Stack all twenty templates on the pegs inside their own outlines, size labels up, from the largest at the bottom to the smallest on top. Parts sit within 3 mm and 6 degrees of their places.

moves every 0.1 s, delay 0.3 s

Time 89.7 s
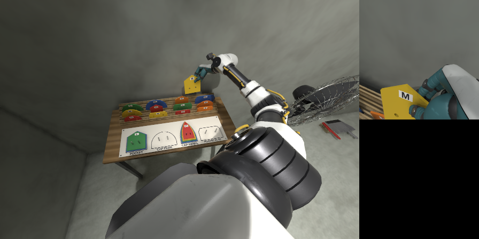C555 R521620409448583479472507596000t517540623i520554625m506551624r488549621l472549609e581587319 E463555

R455510465483499497500
R455511466482499496500t502537478
R455513465482500496500
R456514466483500497500
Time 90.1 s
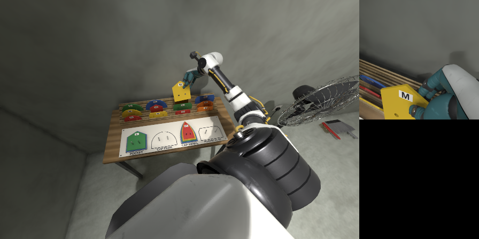C555 R504622395452577458472531591000t517540623i520554625m506551624r488549621l472549609e567598321 E463555

R456516466483500497500
R456515467484500497500
R455517466484501496500
R456517467484501496500
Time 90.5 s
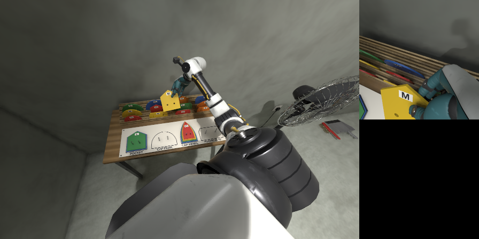C555 R486628381455567441474554580000t517540623i520554625m506551624r488549621l472549609e548608320 E463555

R456519467484501497500
R456519467485502497500
R457521467486502497500t501537478i498474486r501497498
R457522467486502497500
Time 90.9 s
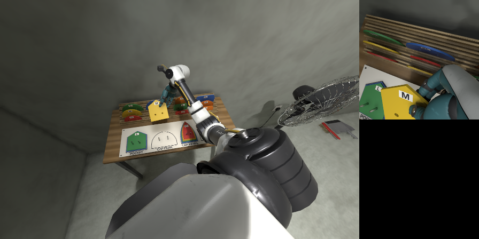C555 R468636368457554427478572566000t517540623i520554625m506551624r488549621l472549609e529614315 E463555

R458524468486501497500
R459525469487501497500
R462526471489502497500
R467527474490502498500
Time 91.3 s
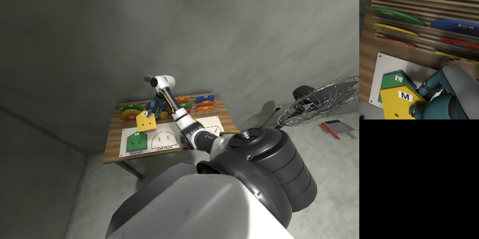C555 R451645354458540419483584551000t517540623i521554625m506551624r488549620l472549609e513615309 E463555

R475525479493501499500
R483522485495501499500
R491518491
R495515496
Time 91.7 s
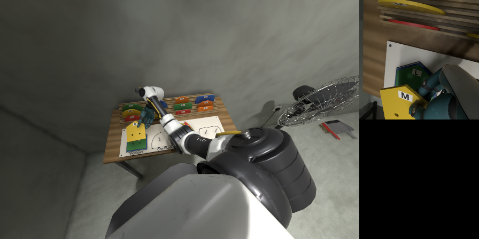C555 R438655344457529414486591538000t517540623i522554625m506551624r488549620l472549609e503614305 E463555

R498508499
Rt500537479m499490495r500497499
hold
hold
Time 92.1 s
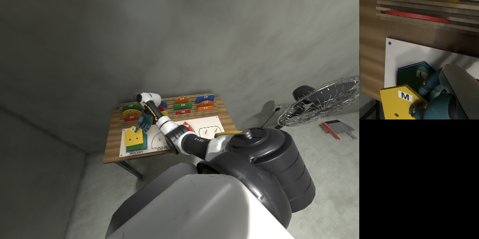C555 R435662342457527414487592536000t517540623i522554626m506551625r488549620l472549609e500613305 E463555

hold
Rr501495498
R501499499
hold
hold
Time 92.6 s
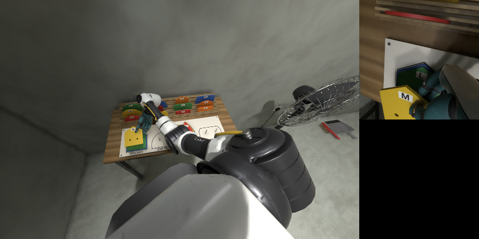C555 R435662342457528414487592536000t517540623i522554625m504552625r488550621l472549609e500613305 E463555

hold
R500502498501501501500
R501505498502502502500
R501507498502502502500
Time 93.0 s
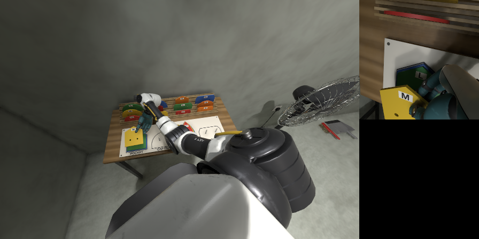C555 R435662342457528414487592536000t517539623i522554625m504551625r488549621l472549609e500613305 E463555

R501507498t499537478m501491495
R500506499
R500507499
R499506499503500501500
